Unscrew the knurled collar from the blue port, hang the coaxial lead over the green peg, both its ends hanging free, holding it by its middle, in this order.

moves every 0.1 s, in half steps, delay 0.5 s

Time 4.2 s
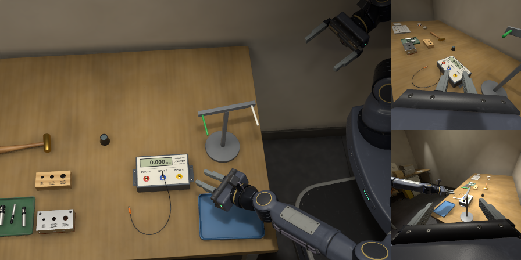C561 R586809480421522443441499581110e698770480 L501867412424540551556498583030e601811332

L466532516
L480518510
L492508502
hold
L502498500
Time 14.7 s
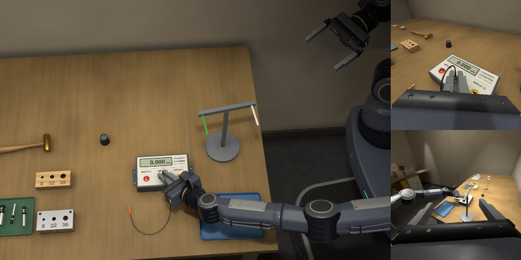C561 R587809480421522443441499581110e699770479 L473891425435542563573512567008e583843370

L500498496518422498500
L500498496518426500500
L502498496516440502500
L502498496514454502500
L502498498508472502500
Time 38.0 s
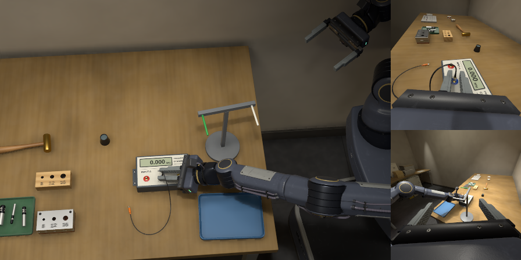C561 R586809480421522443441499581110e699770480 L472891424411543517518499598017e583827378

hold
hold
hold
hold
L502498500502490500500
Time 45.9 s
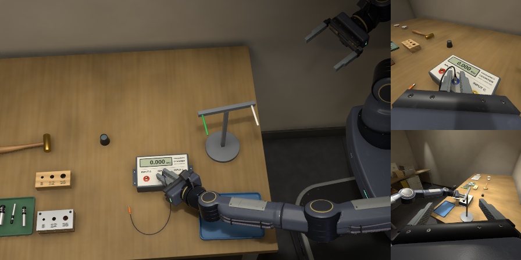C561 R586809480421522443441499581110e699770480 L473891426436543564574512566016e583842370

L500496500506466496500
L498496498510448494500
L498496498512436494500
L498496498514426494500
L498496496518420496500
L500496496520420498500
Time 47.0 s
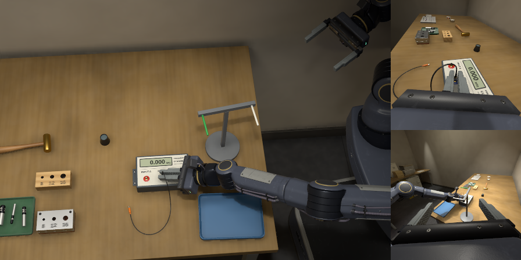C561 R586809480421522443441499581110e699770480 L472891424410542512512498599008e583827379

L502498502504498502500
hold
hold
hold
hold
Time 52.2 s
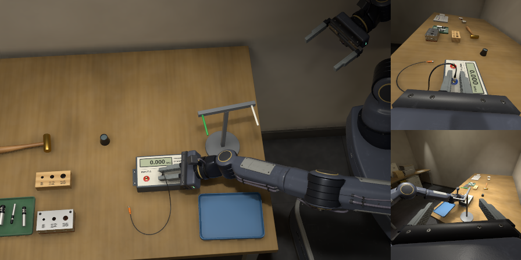C561 R586809480421522443441499581110e699770480 L472890424410543510510497599017e583827384

L506500500498522504500
L504498500
hold
hold
hold
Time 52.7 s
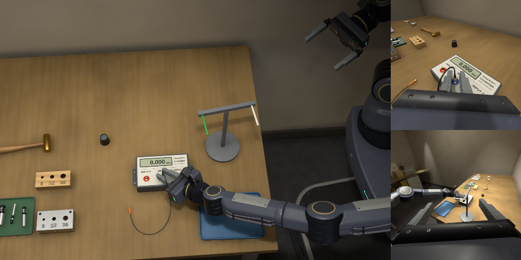C561 R586809480421522443441499581110e699770480 L472891426431543559569511572017e583840368

L502498500502492500500
L500498500504474496500
L498498500508454494500
L498498498510440494500
L500498498514430494500
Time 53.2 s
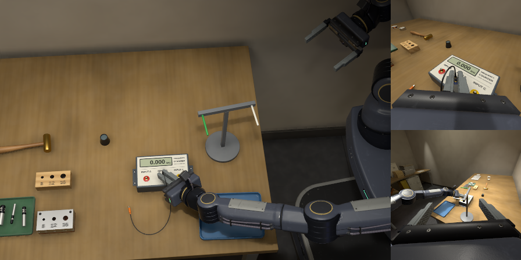C561 R586809480421522443441499581110e699770480 L473891425437542565575513565008e583843370

L500498498518424494500e498442594
L500498496518420496500e502474608
L500496496518422498500
L502498498518430500500
L502498498516444502500
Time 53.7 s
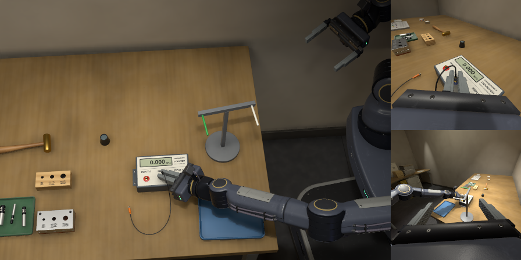C561 R586809480421522443441499581110e699770480 L472891425419542540546506588008e583834368

L504498500512460502510
L504498502506482502509
hold
hold
L500496498500508500500
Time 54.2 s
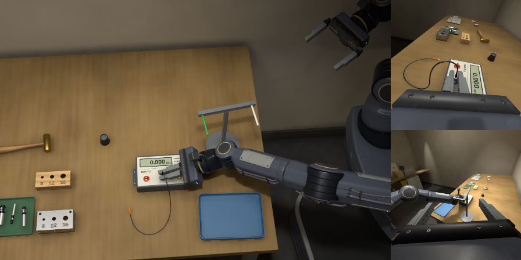C561 R586809480421522443441499581110e699770480 L472891423411542485479492597008e584830392

L500498500496526498500
L498496502492546498500
L500496502488562498500
L502498504486572500500
L504500504484580502500
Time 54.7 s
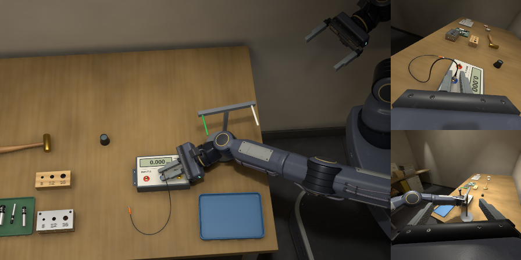C561 R586809480421522443441499581110e699770480 L472891424413542475468488594017e585837399

L506502506484582502500
L506500504484580506500
L504498502488572510500
L504498498492560510500
L504498498494542508483
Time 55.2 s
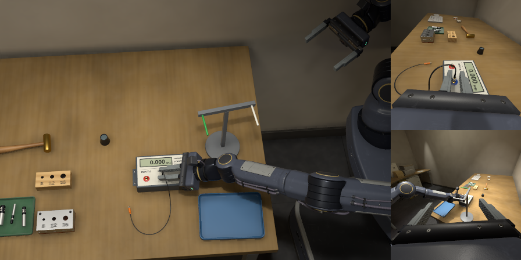C561 R586809480421522443441499581110e699770480 L472890425411542516517499598017e583826384

L504498498498520504500
hold
hold
L502498500500500500500
hold
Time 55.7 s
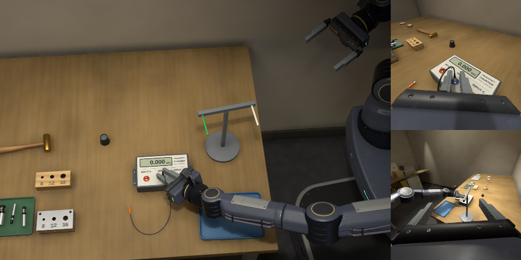C561 R586809480421522443441499581110e699770480 L473891426434543561571512569017e583840367

L502498500500492500500
L500498500504474496500
L500498500508456494500
L500498498512440492500
L500498498514428492500
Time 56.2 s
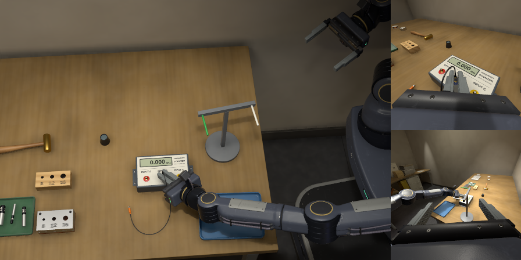C561 R586809480421522443441499581110e699770480 L473891425436542565575513565008e583844369

L500498498516422494500e498440598
L500498498518422498500
L500498496518424500500
L502498498518432500500
L504498498516444502500
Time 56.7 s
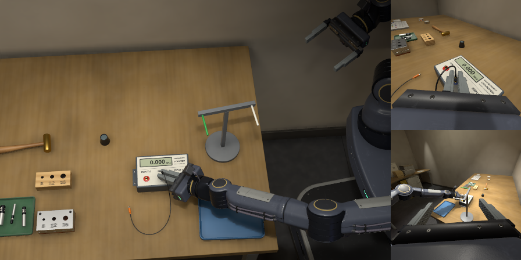C561 R586809480421522443441499581110e699770480 L472891425419542540546505589008e583834367

L504500500512462502500
hold
L504500502504496500500
hold
hold
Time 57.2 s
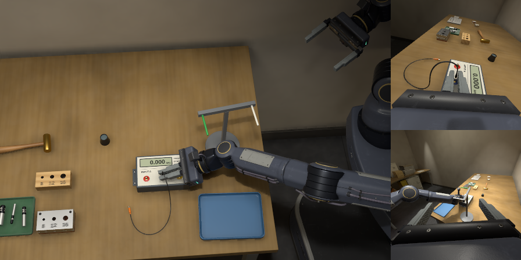C561 R586809480421522443441499581110e699770480 L472891423411542485479492597008e584830393

L504500504502500500510
L504500504502500500509
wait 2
L500494498500508500500
L500496500496526498500
L498496500492544498500
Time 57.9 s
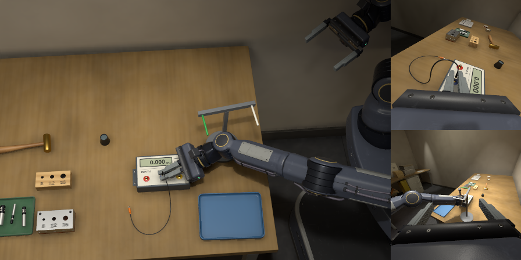C561 R586809480421522443441499581110e699770480 L472891423413542475467489594008e585836399

L500498502488560498500
L502498504486572500500
L504500506484580502500
L506502506484580502500
L506498504486578506500
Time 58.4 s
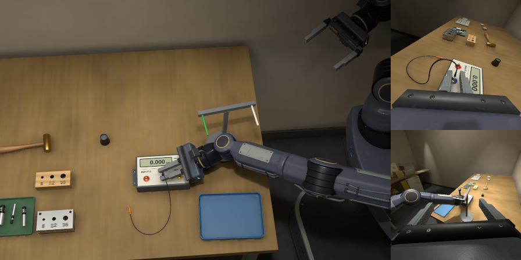C561 R586809480421522443441499581110e699770480 L472891424411542482476490596017e584833396

L504496500488570510500
L504496498490560510500
L504498500494544508483
L504498500498522504500
hold
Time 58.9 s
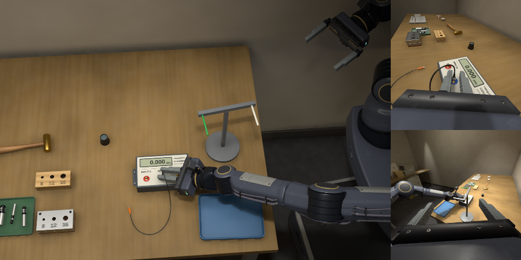C561 R586809480421522443441499581110e699770480 L472891426416543533539503592017e583829374

hold
hold
hold
L502500500502494500500
L500500500504476496500
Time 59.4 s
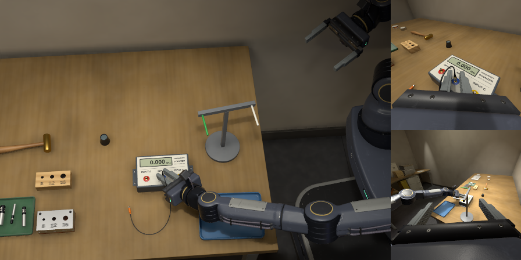C561 R586809480421522443441499581110e699770480 L473891426437543564575513565017e583843369

L500498500506458494500
L500500500510442492500
L500500500514432492500
L500500498516426494500e498438596
L500498498518422496500e502472602
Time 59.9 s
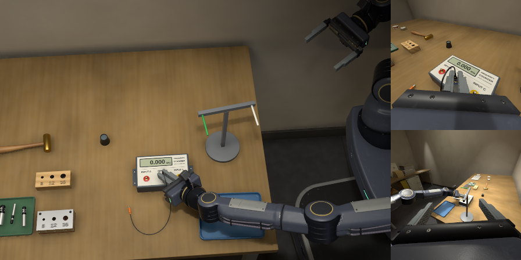C561 R586809480421522443441499581110e699770480 L473891425435542564574512566008e583843369

L500498498518426498500
L502498498518430500500
L504498498516442502500
L504500500512458504510
L504500502508476502509
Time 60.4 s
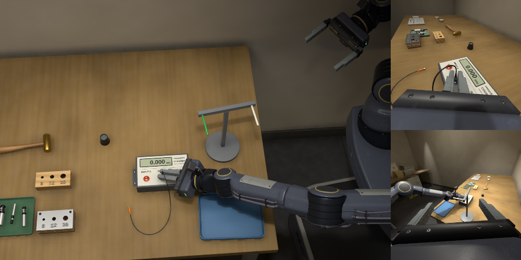C561 R586809480421522443441499581110e699770480 L472890424413542524527502596008e583827378

hold
hold
hold
hold
L500496498500506500500
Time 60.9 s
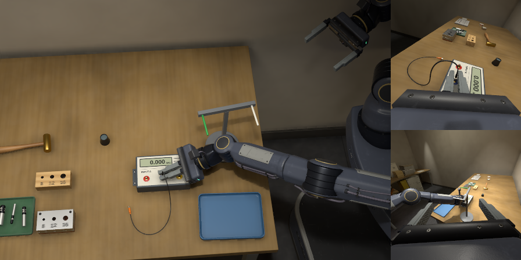C561 R586809480421522443441499581110e699770480 L472890423412542477470489595008e585835398

L500496500496522500500
L500496500492542498500
L500496502488558498500
L500498504486570498500
L504500506484580500500
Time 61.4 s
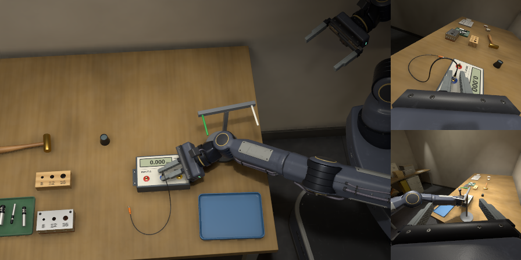C561 R586809480421522443441499581110e699770480 L472891424413542475467488594017e585837400

L506500508484582502500
L506500504484580506500
L504498502488574510500
L504498500492562510500
L506498498494546508483
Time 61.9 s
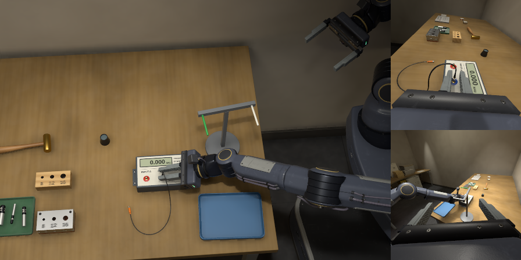C561 R586809480421522443441499581110e699770480 L472890424410543508508497600017e583826385

L506498498496526504500
hold
hold
hold
hold
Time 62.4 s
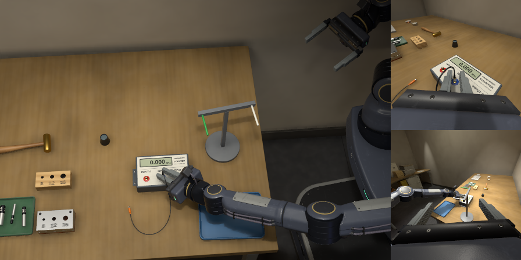C561 R586809480421522443441499581110e699770480 L472891426431543558568510573017e583839367

L502498502502494500500
L500498502504478498500
L498498500506460496500
L498498500510442494500
L500500500514432492500
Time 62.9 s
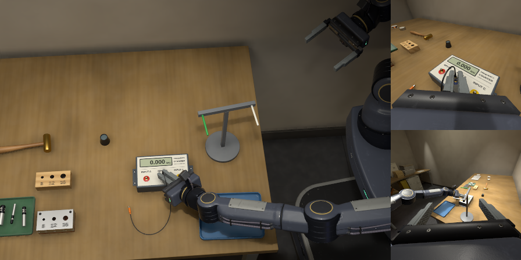C561 R586809480421522443441499581110e699770480 L473891425437543565575513565008e583843370

L500500498516424494500e498436592
L500498498518424496500
L500498498518426498500
L502498498518430500500
L502498500516440502500
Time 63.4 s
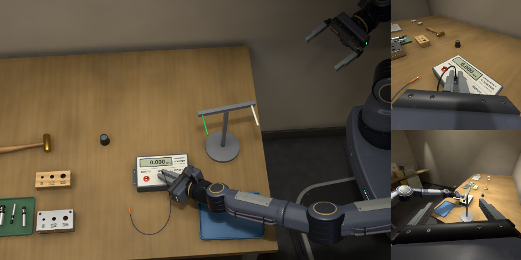C561 R587809480421522443441499581110e699770480 L472891425422542547554508584008e583835367

L504500500514454502500
L504500502508476502500
L502500502504492502500
hold
hold
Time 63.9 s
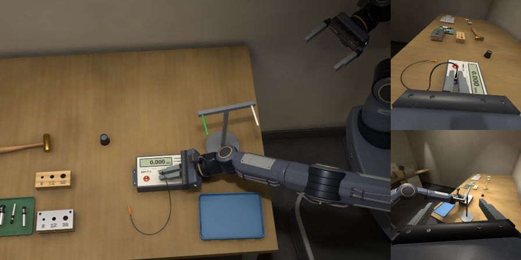C561 R586809480421522443441499581110e699770480 L472890423410542492488494599008e584828392

L502500504504500500510
L502500504504500500509
L502500504502502500500
hold
L502494498500504500500
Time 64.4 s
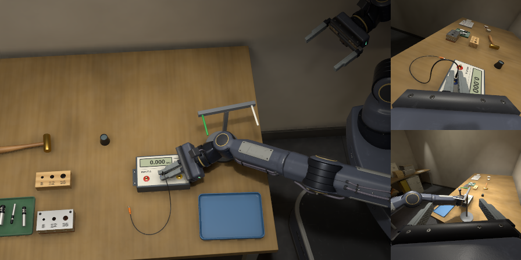C561 R586809480421522443441499581110e699770480 L472890423413542474467489594008e585836400

L500496500496520500500
L500496500492538498500
L500496502490556498500
L500498502486570498500
L504502504484578500500e492492398
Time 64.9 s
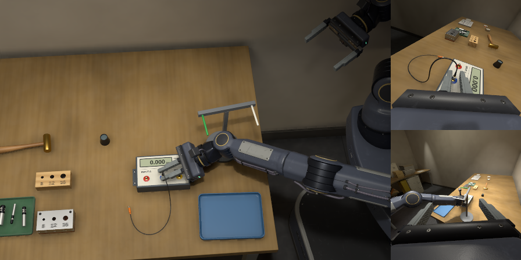C561 R586809480421522443441499581110e699770480 L472891424413542475468488594017e585836400

L506500506484580502500
L504498504486578506500
L504496502486574508500e500572434
L504498500490564510500
L506496500494550508483
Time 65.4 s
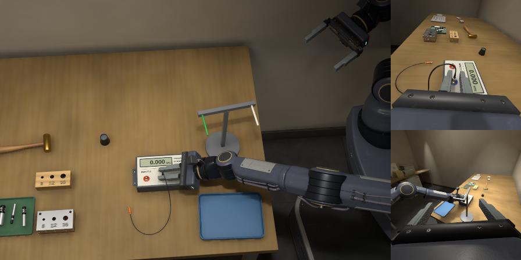C561 R586809480421522443441499581110e699770480 L472890425410543512513498599017e584826387

L506498498498530506500
hold
hold
hold
hold
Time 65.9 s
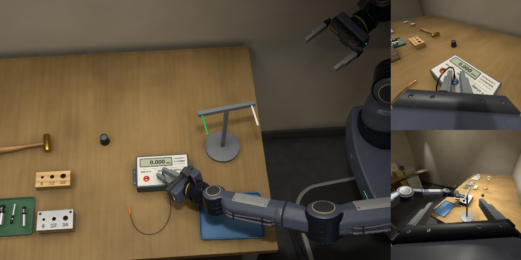C561 R586809480421522443441499581110e699771480 L473891426432543560569511571017e583838368

L502498502500496500500
L500498502502482498500
L500498500506464494500
L500498500510444492500
L500498500512432492500
L500498498516424494500e496442576
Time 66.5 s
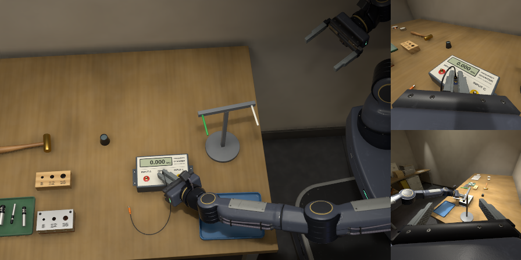C561 R586809480421522443441499581110e699771480 L473891425436542565575513565008e583843369

L500498498518422496500
L500498498520420498500
L502498498520426500500
L502498500516438502500
L504500500512452502510
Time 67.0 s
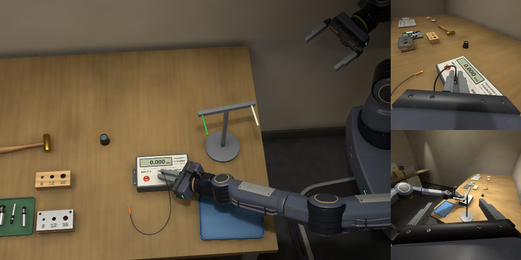C561 R586809480421522443441499581110e699771480 L472890425416543533539504592008e583831370

L504500502508474502509
hold
hold
hold
hold
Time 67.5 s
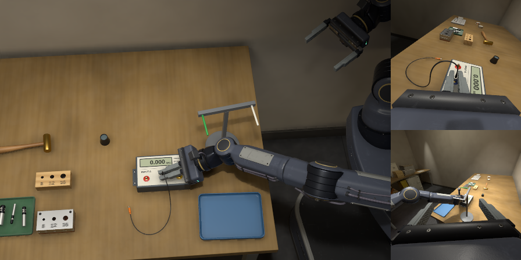C561 R586809480421522443441499581110e699770480 L472890423412542480474491596008e584832394

L502496498500502500500
L500496500498518500500
L500496500494538498500
L500498502490556498500
L500498504486568498500
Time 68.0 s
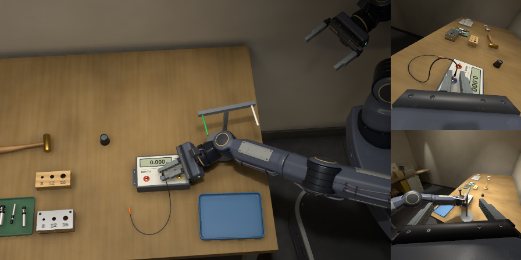C561 R586809480421522443441499581110e699770480 L472891424413542475468488594017e585837400

L504500506484578500500
L506500506484582502500
L506502504484580506500
L504498502486576508500
L504498500490564510500
